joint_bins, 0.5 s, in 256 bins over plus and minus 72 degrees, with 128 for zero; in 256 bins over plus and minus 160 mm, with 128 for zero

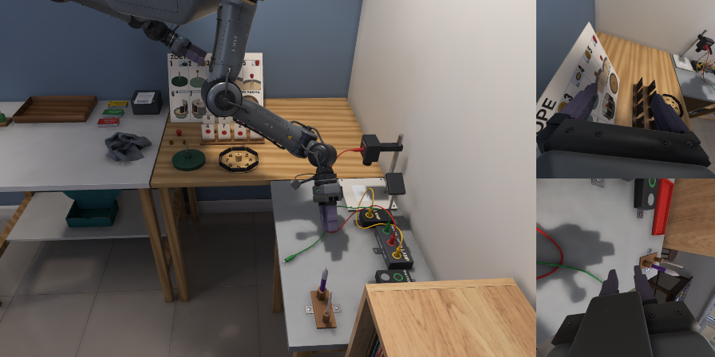R joints -24 -9 44 83 54 -52 -45, -57 -557 97, -51 -41 -76, -51 -56 65, 30. L joints 0 65 -38 107 -23 12 -138, 398 218 294, 39 -76 -52, -85 -51 10, 94. Torso joints 688. Base. Camera -847 -777 897, 69 37 -62, 49 -87 2

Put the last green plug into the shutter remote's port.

127 144 119 105 142 81 87 94 128 128 128 128 128 128 128 255 128 128 128 128
